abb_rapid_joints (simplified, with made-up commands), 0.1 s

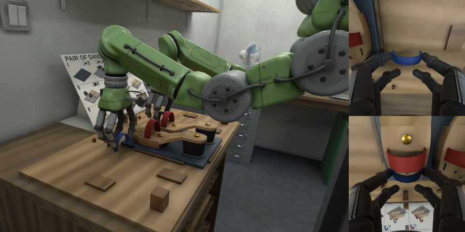R joints -18 -4 49 68 131 131 60, 529 -64 79, 15 2 -99, 1 100 2, 52, tips 18 -33 147, 18 35 147, -18 23 146, -18 -24 146. L joints -3 1 48 62 124 143 36, 534 172 76, 0 0 -100, 1 100 0, 51, tips 19 33 147, 18 -34 147, -18 -20 144, -18 20 144. Torso joints 780. Base. Camera 155 671 365, 36 -87 -33, -91 -41 7
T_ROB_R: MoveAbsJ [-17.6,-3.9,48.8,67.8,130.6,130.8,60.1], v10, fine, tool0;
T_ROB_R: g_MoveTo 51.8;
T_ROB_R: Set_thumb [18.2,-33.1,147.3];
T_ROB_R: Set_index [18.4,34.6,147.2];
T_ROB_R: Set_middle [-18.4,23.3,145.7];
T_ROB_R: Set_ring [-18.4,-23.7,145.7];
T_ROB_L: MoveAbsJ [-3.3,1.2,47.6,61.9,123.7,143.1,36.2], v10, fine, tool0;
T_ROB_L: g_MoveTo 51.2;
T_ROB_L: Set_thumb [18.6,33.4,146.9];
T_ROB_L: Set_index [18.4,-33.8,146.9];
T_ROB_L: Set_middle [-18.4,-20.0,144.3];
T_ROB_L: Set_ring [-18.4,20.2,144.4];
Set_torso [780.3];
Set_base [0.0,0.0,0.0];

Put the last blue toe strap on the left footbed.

T_ROB_R: MoveAbsJ [-17.7,-3.8,47.7,68.0,131.4,129.5,61.0], v50, fine, tool0;
T_ROB_R: g_MoveTo 36.5;
T_ROB_R: Set_thumb [18.2,-26.0,146.2];
T_ROB_R: Set_index [16.4,25.9,146.1];
T_ROB_R: Set_middle [-18.4,26.0,146.1];
T_ROB_R: Set_ring [-18.4,-26.1,146.3];
T_ROB_L: g_MoveTo 36.2;
T_ROB_L: Set_thumb [18.6,26.4,145.8];
T_ROB_L: Set_index [18.4,-23.8,145.3];
T_ROB_L: Set_middle [-18.4,-23.9,145.8];
T_ROB_L: Set_ring [-18.4,24.1,145.8];
